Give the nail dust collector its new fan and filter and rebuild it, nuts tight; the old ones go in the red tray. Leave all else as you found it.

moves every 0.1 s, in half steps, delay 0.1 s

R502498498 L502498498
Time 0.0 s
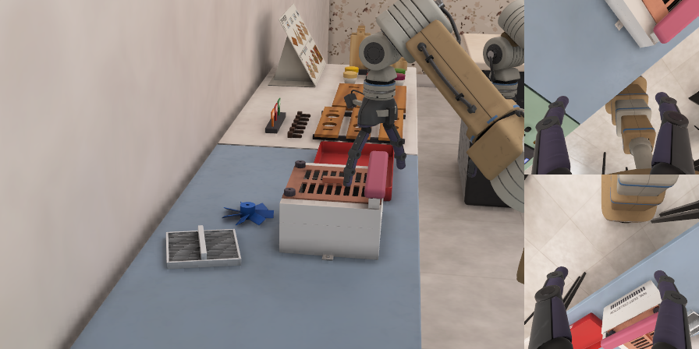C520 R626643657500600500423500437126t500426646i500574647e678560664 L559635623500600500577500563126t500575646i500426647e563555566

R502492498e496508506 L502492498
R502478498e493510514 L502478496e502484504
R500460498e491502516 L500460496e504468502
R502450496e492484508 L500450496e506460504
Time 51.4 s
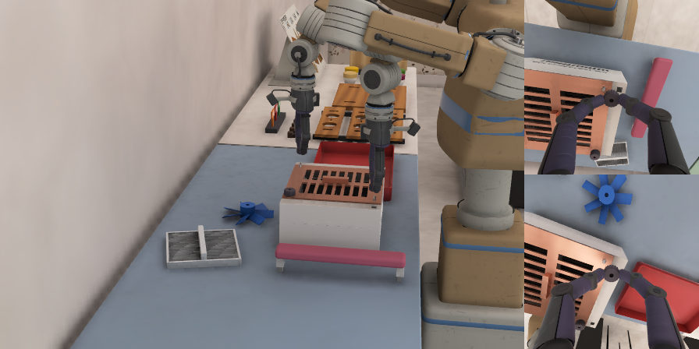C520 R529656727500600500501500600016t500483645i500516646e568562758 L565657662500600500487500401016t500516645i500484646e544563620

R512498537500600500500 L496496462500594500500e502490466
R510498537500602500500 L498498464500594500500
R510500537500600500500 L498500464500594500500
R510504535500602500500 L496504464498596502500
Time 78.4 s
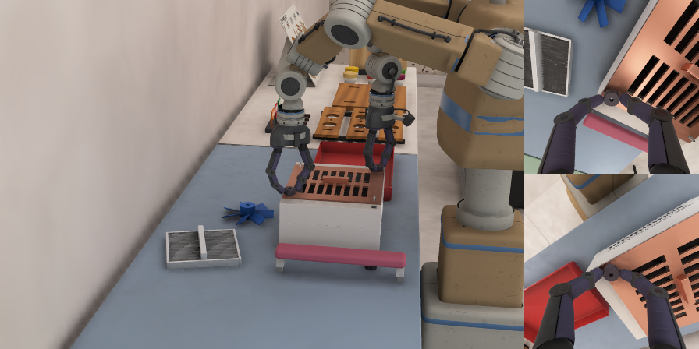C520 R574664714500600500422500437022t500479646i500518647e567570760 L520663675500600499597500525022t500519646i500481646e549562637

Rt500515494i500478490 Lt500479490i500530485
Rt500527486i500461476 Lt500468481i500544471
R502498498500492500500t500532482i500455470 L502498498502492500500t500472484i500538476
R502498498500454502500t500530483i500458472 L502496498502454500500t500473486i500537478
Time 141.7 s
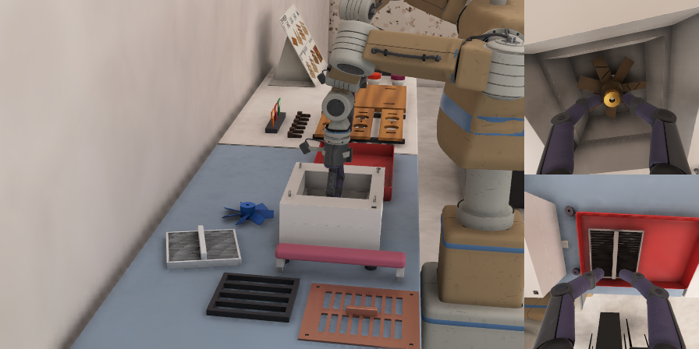C520 R562656768500600500517500599022t500480646i500519646e594566805 L547680695500600500550500587032t500525646i500477647e552581649

L502498496500612500500t500494500i500505500e502496504
L502496498500612500500
L502498498500602498500t500494500i500505500e504496506
L500496498500566500500t500495500i500505500
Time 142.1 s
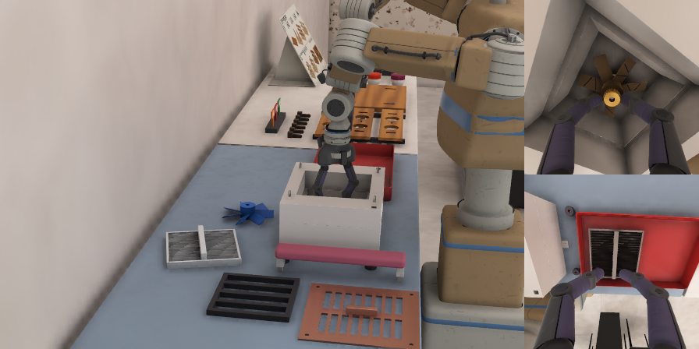C520 R562656768500600500517500599022t500480646i500519646e594565805 L547680695500600500597501522024t500520647i500480647e552579650

L500498496t500489496i500514495
L500498496500504500500t500477489i500532484
Lt500470483i500540475
Lt500474486i500535479
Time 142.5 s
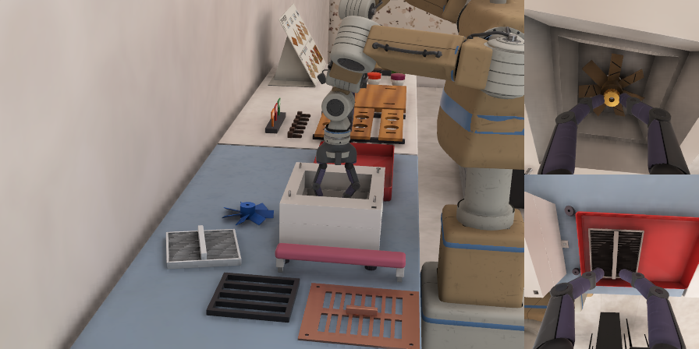C520 R562656768500600500517500599022t500480646i500519646e594565805 L547680695500600500600500502018t500518646i500483646e552579650

L500496496502490500500t500475487i500534481
L500496496502452500500t500475488i500534482
L500496496500412500500t500474487i500535480
L500496498498392500500
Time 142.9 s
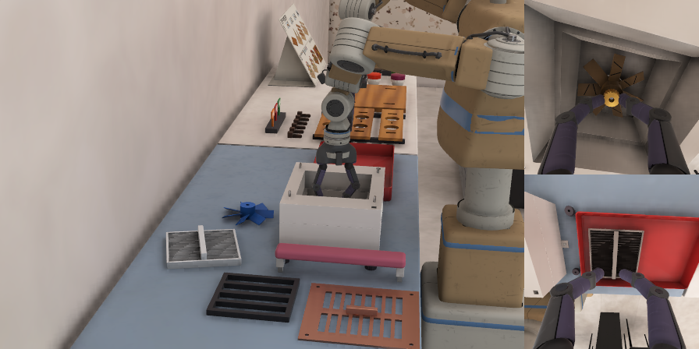C520 R562656768500600500517500599022t500480646i500519646e594565805 L547680695500600500597500525018t500517646i500483646e551581648

L500496498500386500500
L500496496500390502500
L500496496500388502500
L500496496500390500500e500514496
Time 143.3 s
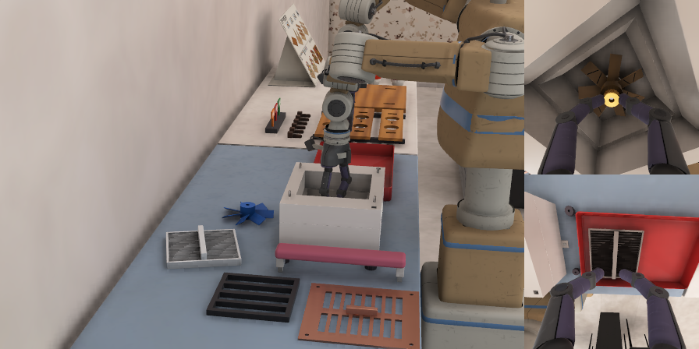C520 R562656768500600500517500599022t500480646i500519646e594565805 L547680695500600500546500589017t500517646i500483646e550587647

L500496496500388500500
L500496496500388500500e500506502
L500496496500390500500e500498504
L500496496500390500500e500500504
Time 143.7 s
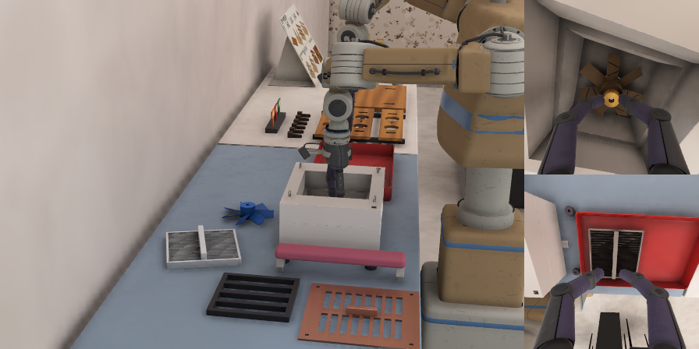C520 R562656768500600500517500599022t500480646i500519646e594565805 L547680695500600500464500593017t500517646i500483646e550588646

L502496496500388500500e502498504
L502496496500390500500e502496504
L500496496500390500500e502494506
L502496496500388500500
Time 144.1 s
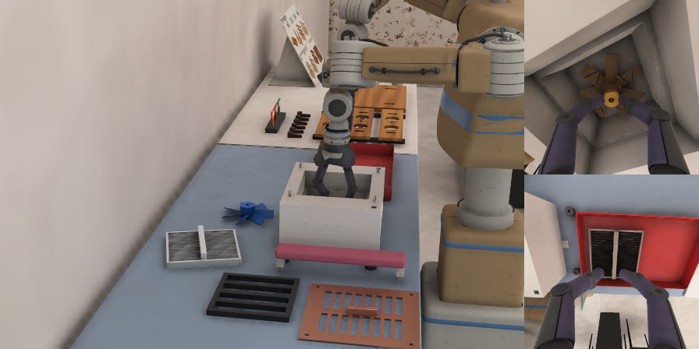C520 R562656768500600500517500599022t500480646i500519646e594565805 L547680695500600500407500536017t500517646i500483646e550588646

L502496496500390500500e500504504
L500496496500388500500e502492506
L502496496498388500500e504498506
L502496496500388500500e502498504
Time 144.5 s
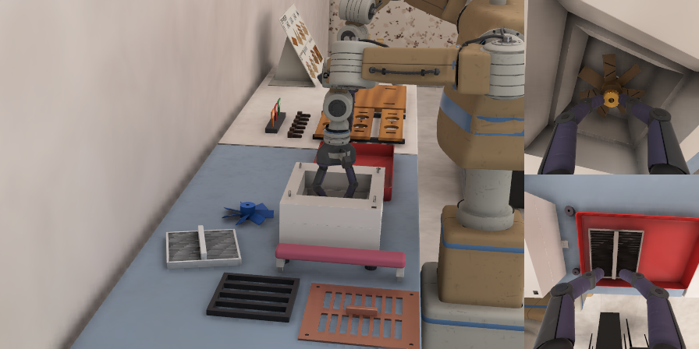C520 R562656768500600500517500599022t500480646i500519646e594565805 L547680695500600500411500455018t500517646i500483646e550588646

L502496496500388500500e502498502
L500496496500390500500e502502504
L502496496500388500500e502500504
L502496496500388500500e500502502
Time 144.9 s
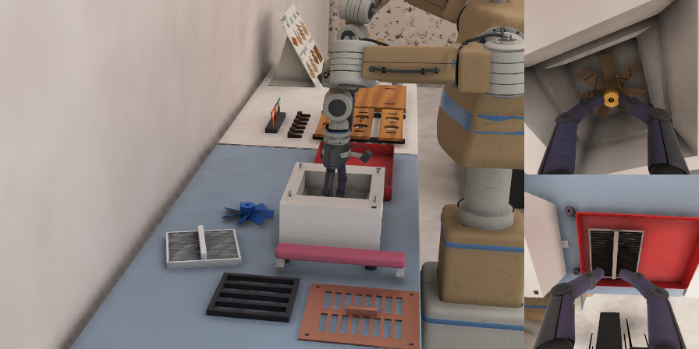C520 R562656768500600500517500599022t500480646i500519646e594565805 L547680695500600500474500403018t500517646i500483646e550588646

L500496498500390500500e502502502
L500496498500390500500e502500504
L502496496500392500500t500481492i500528487e502502502
L502496496500412502500t500493498i500510497
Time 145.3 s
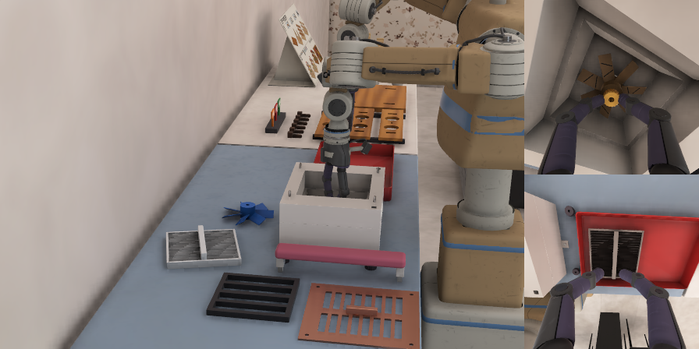C520 R562656768500600500517500599022t500480646i500519646e594565805 L547680695500600500554500416018t500517646i500483646e550588646

L500496498500442500500t500501500i500499500
L500496498500486500500t500503500i500497500
L502498496500534500500t500504500i500496500
L502498496500574500500t500502499e502480506
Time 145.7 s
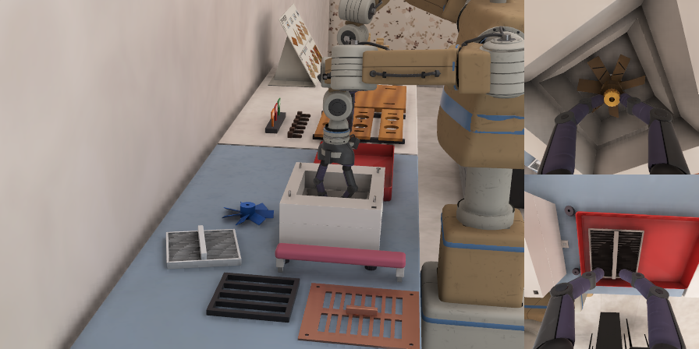C520 R562656768500600500517500599022t500480646i500519646e594565805 L547680694500600499571500430024t500521646i500480646e550589646

L502498498502600500500
L504496498502610500500t500501500
L502496498500612500500t500502500i500499500
L502498498500610500500i500499500e507472516
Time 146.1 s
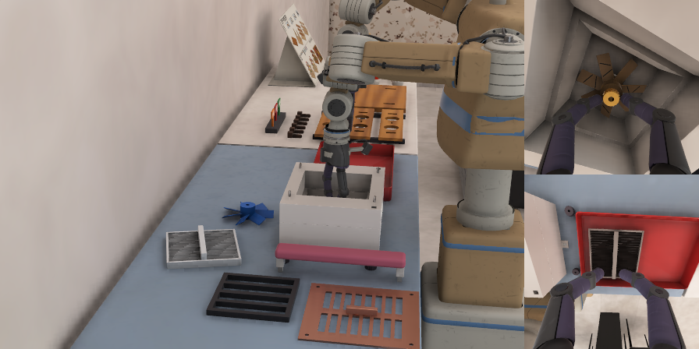C520 R562656768500600500517500599022t500480646i500519646e594565805 L547680694500600500511500401027t500522646i500478646e551584647

L502496498500610500500
L502496498500610500500i500499500e504490508
L502498498500610500500e500504504
L502498496500612500500e500504502
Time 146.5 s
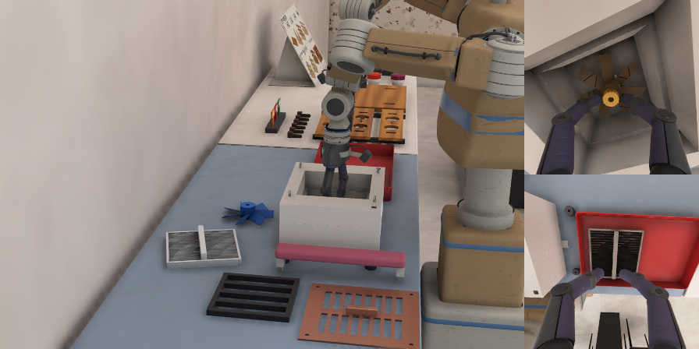C520 R562656768500600500517500599022t500480646i500519646e594566805 L547680695500600500434500425030t500524646i500477646e552580649

L502496496500612500500e500506500
L502498498500610500500
L502498498500610500500e502502504
L502496498500610500500e500506502
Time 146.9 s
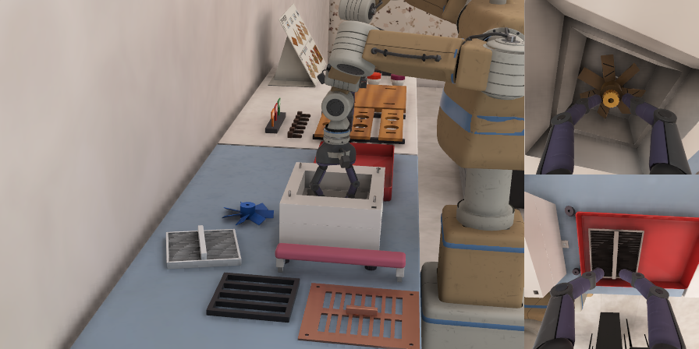C520 R562656768500600500517500599022t500480646i500519646e594565805 L547680695500600500400500499030t500524646i500477646e552580649

L502498496500612500500e500504502
L502498496502610500500e500498500
L502498498502610500500e498504500
L502498498500610500500e502504504
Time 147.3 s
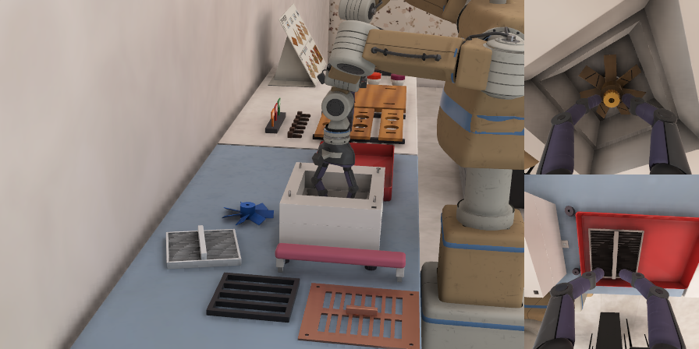C520 R562656768500600500517500599022t500480646i500519646e594565805 L547680695500600500432500574030t500524646i500477646e551580648

L502498498500610500500e502506502
L502494498500610500500e502502502
L502496496500612500500e502498504
L502498496500610500500e502500504
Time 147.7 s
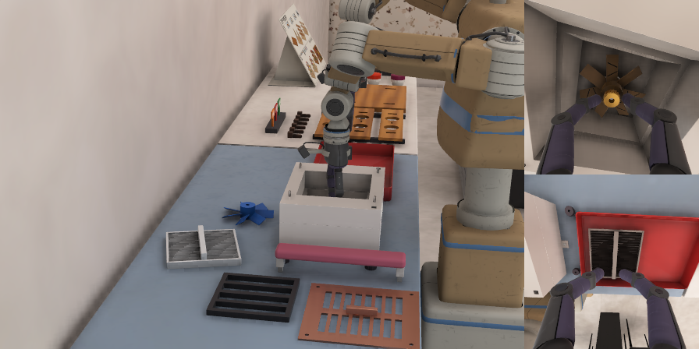C520 R562656768500600500517500599022t500480646i500519646e594566805 L547680695500600500509500600030t500524646i500477646e552581649

L502498498502610500500e500500502
L502498498502612500500e500502500
L500496496500612500500t500496500i500505500e502498504
L502498496500612500500
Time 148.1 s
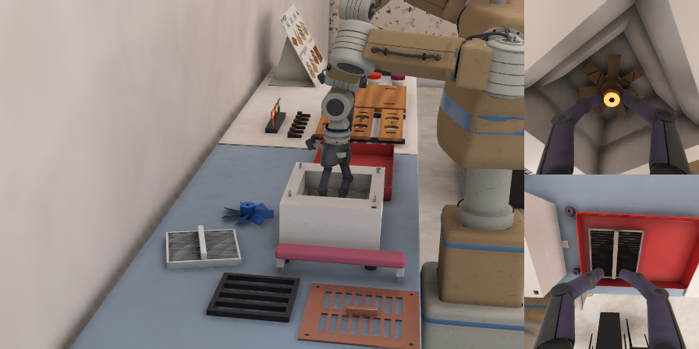C520 R562656768500600500517500599022t500480646i500519646e594565805 L547680695500600500581500559030t500524646i500477646e552580649

L502498498500602500500e504494508
L502496498500562500500t500496500i500505500
L502498498502524500500t500496499i500506498
Lt500480491i500530485
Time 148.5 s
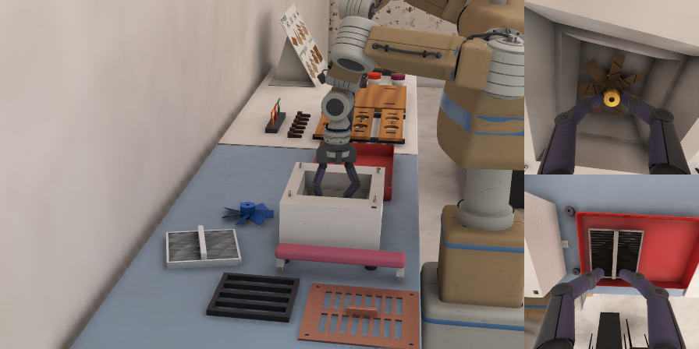C520 R562656768500600500517500599022t500480646i500519646e594565805 L547680695500600500600500504022t500520646i500481647e552579649

Lt500466480i500547466
L502496496500492500500t500464478i500549463
L502496496500452500500i500548465
L502496498500412500500
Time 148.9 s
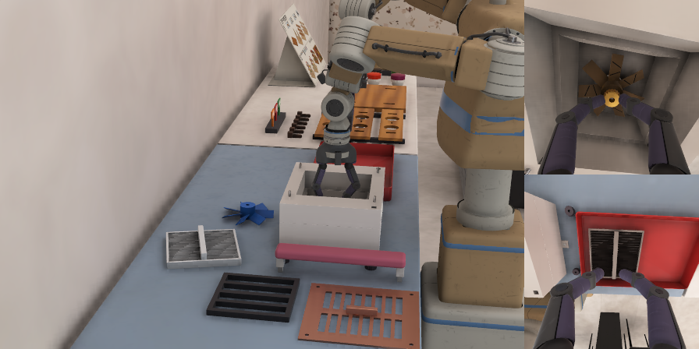C520 R562656768500600500517500599022t500480646i500519646e594565805 L547680695500600500600500510017t500517645i500484645e552580649

L500494498500392500500t500466480
L500494498500388500500
L502496498500390500500
L502496496500390500500
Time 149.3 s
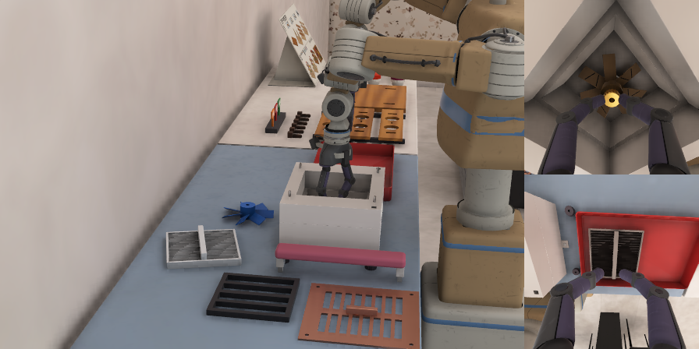C520 R562656768500600500517500599022t500480646i500519646e594565805 L547680695500600500562500578017t500517645i500484645e550586647

L500496496500390500500e498518498
L500496498500388500500i500547466e502506502
L500494498500390502500
L500496496500390502500e502498504
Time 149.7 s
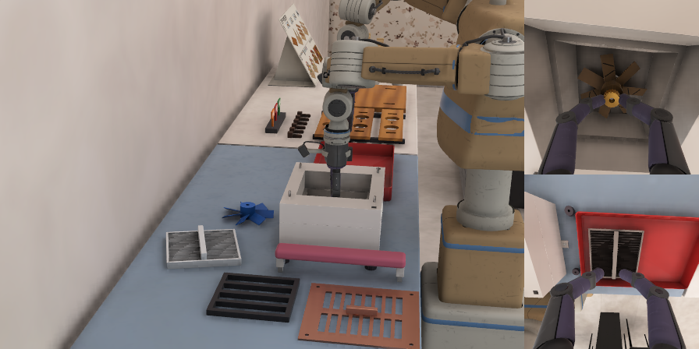C520 R562655768500600500517500599022t500480646i500519646e594565805 L547680695500600500483500599017t500517645i500484645e550589646

L500496496500388500500e502490504
L500496496500388500500
L500496496500388500500e500504502
L500496496500390500500e502492504
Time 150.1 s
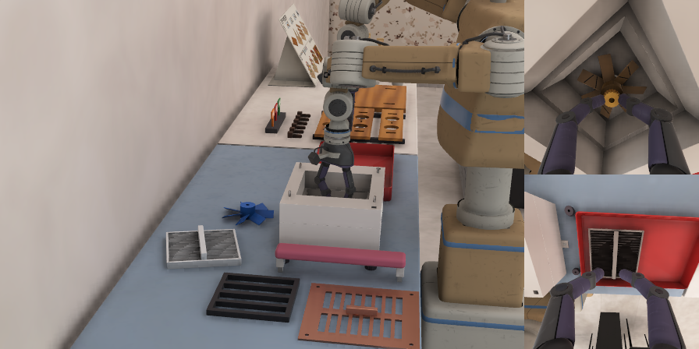C520 R562656768500600500517500599022t500480646i500519646e594565805 L547680695500600500416500554017t500517645i500484645e550588646

L500496496500390500500
L500496496500388500500e500502502
L500496496500386500500e502492504
L500496496500390500500t500467481i500547467e502494506
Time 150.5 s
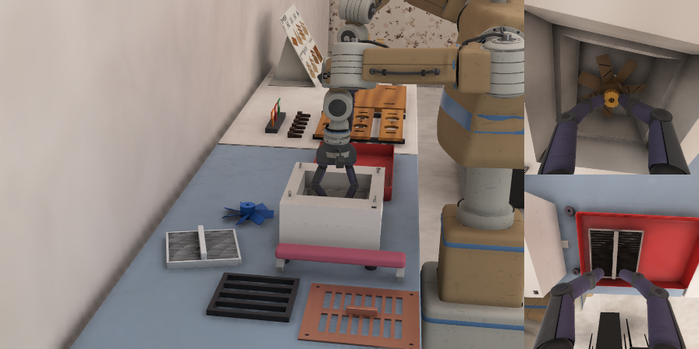C520 R562656768500600500517500599022t500480646i500519646e594565805 L547680695500600500404500474017t500517644i500484645e550588646

L500496496500388500500e502498504
L502496496500386500500t500468481i500546467e500504502
L502496496500390500500i500546468e500502504
L502496496500390500500t500468482e500502504
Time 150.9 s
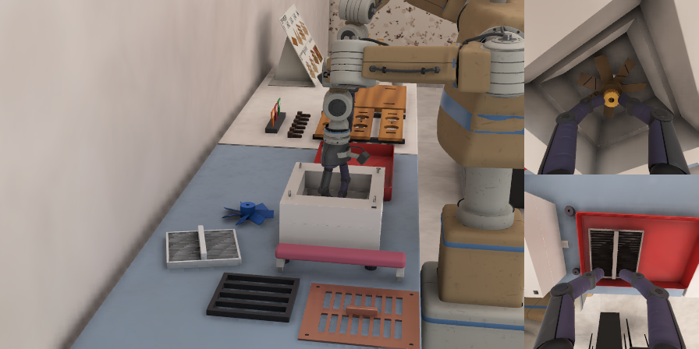C520 R562656768500600500517500599022t500480646i500519646e594565805 L547680695500600500456500410017t500517644i500483645e550588646

L502496496500390500500e502498504
L502496496500390500500e502500504
L502496496500390500500e502500504
L502494496500398500500
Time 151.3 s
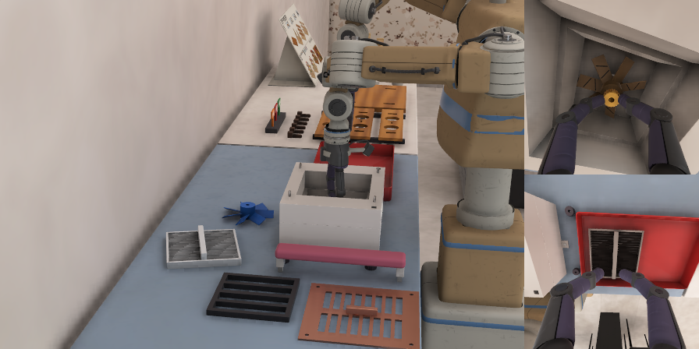C520 R562656768500600500517500599022t500480646i500519646e594565805 L547680695500600500536500407017t500517645i500483645e550588646

L500488496500434500500
L502482496e500484502
L502476498500496500500e500474508
L502472498e500476506
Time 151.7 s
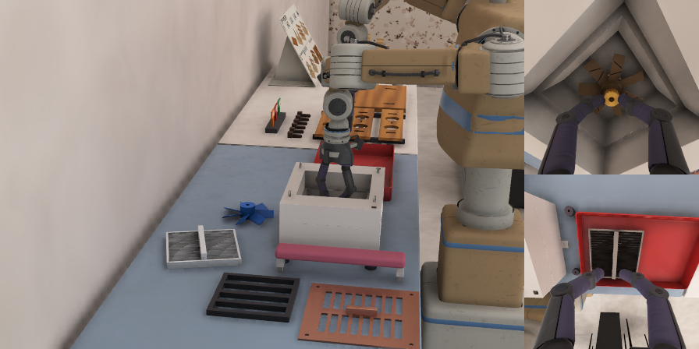C520 R562656768500600500517500599022t500480646i500519646e594565805 L547678695500600500570500428008t500512643i500487645e550586646

L502480496t500477486i500538473e500486504
L502482496t500481490i500533479
Lt500486493i500527484
Lt500491496i500522488
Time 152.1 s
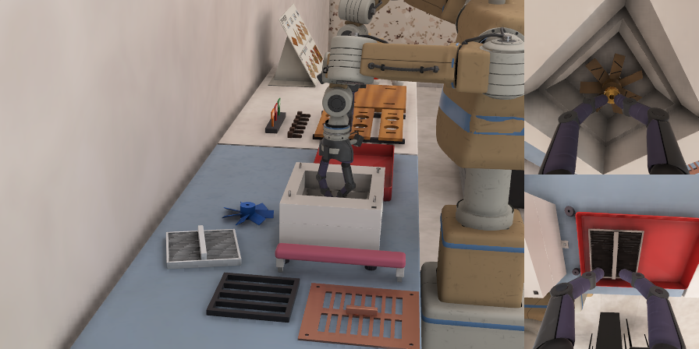C520 R562656768500600500517500599022t500480646i500519646e594565805 L546677695500600500570500429000t500503639i500494643e550585646

Lt500512507i500491504
hold
Lt500510505
hold
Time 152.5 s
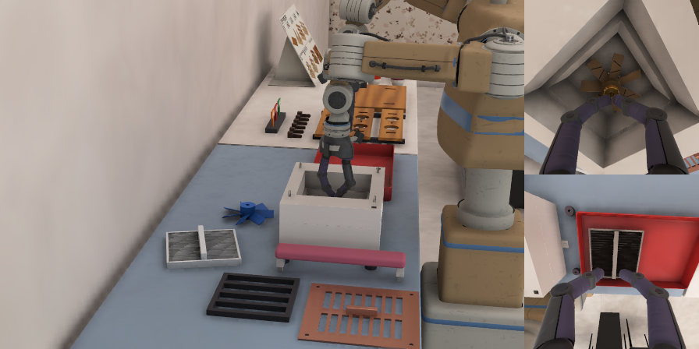C520 R562656768500600500517500599022t500480646i500519646e594565805 L547676695500600500570500428009t500514646i500488646e550585646

Lt500503500i500497500
L502496498t500509500i500490500
L502494498
L502494498500530500500
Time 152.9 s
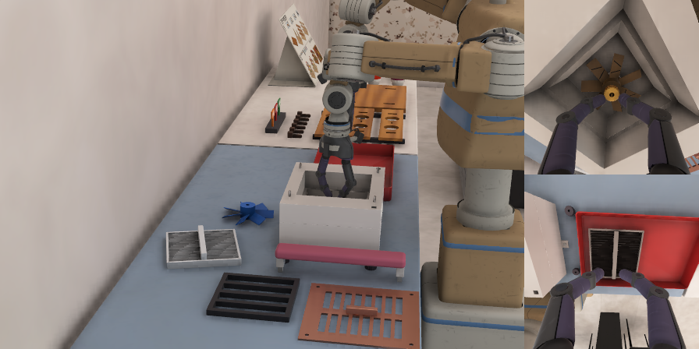C520 R562656768500600500517500599022t500480646i500519646e594565805 L547675695500600500569500428027t500522646i500479646e550584646

L502496496500570500500
L502496498500592500500t500501500
L502496498500600500500
L502496498500598500500e504474510
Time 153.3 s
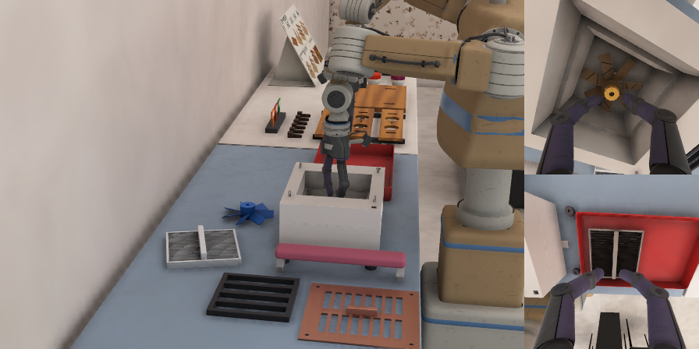C520 R562656768500600500517500599022t500480646i500519646e594565805 L547675695500600500514500401033t500525646i500476647e550581647

L502498496502598500500
L502498496500596500500
L500496496500598500500e506488508
L502496498500598500500e498504502
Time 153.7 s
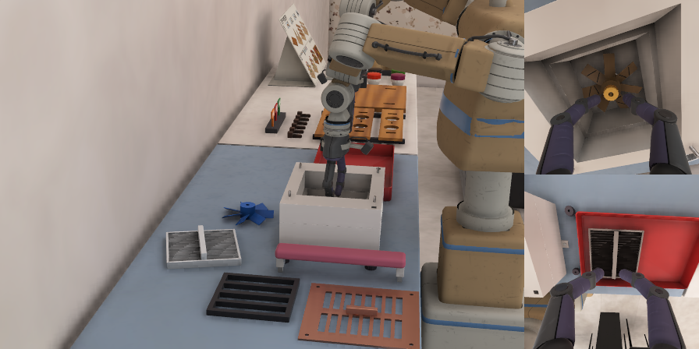C520 R562656768500600500517500599022t500480646i500519646e594565805 L547675695500600500444500417033t500525646i500476647e552576648

L502498498502600500500
L502500498500598500500e502502504
L502496498500598500500
L502496498500600500500e502498504
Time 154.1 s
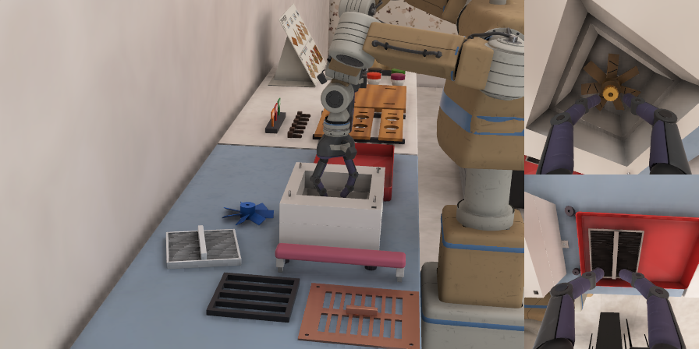C520 R562656768500600500517500599022t500480646i500519646e594565805 L547675695500600500402500478033t500525646i500476647e552576649

L502496496500596500500e498506500
L502504496500570500500
L502512498502528502500t500498500i500502500
L502518498t500495500i500505500e498520502
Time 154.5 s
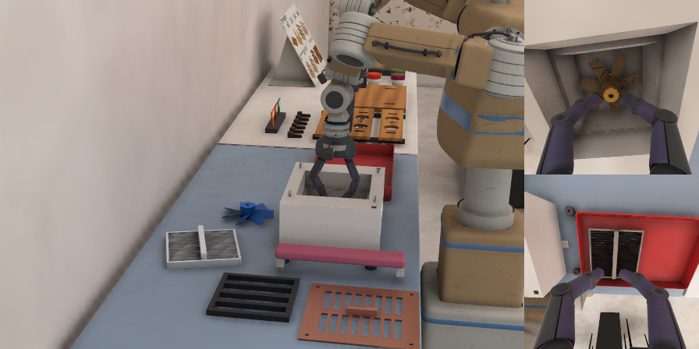C520 R562656768500600500517500599022t500480646i500519646e594565805 L547677695500600500404500527032t500525646i500476647e552577649

L502518496500500500500t500495500e498524504
L502512498t500495500i500505500
Lt500495500i500505500
Lt500498499i500503499
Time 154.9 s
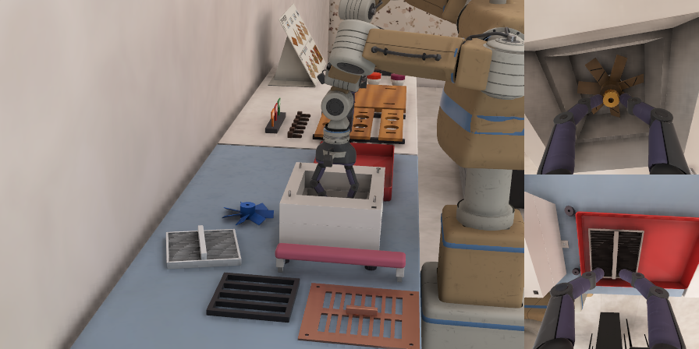C520 R562656768500600500517500599022t500480646i500519646e594565805 L547680695500600500404500527022t500519646i500480647e552580649

Lt500487494i500521491
L502498496500498500500t500475487i500538479
L500498496500468500500t500469482i500545470
L500496496500424500500t500468481i500545469
L500496498500400500500t500469482
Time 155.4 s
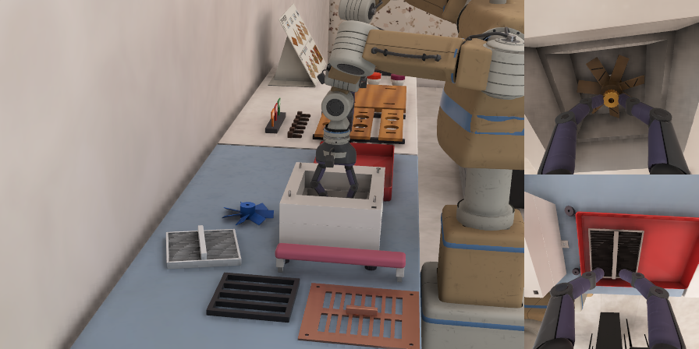C520 R562656768500600500517500599022t500480646i500519646e594565805 L547680695500600500401500510017t500516645i500483646e551582648

L502496498500392500500
L502496496500392500500t500469481i500546467
L502496498500394500500i500547467e500516496
L502498498500394500500t500468481e502504500
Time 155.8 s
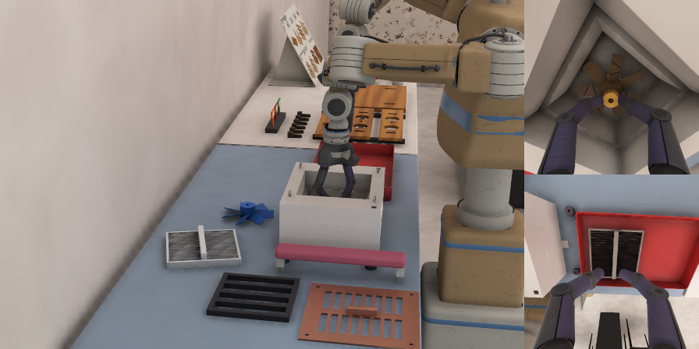C520 R562656768500600500517500599022t500480646i500519646e594565805 L547680695501600500424500435017t500516644i500482646e550587646

L502498498500392502500i500548465e502504504
L502496498500392500500e502500504
L502496498500392500500e502500502
L500496498500392500500e502498502
